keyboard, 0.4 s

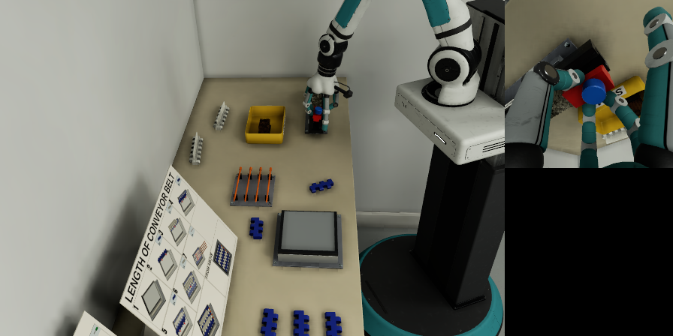R 158 960 1495, -19 98 2, -98 -19 11, 26, tips 0 -22 146, 90 -29 145, 11 16 146, -12 16 146, -89 -29 145. Base. Camera 1056, -4 62 78, 100 6 0

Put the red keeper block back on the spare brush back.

> f1 x15
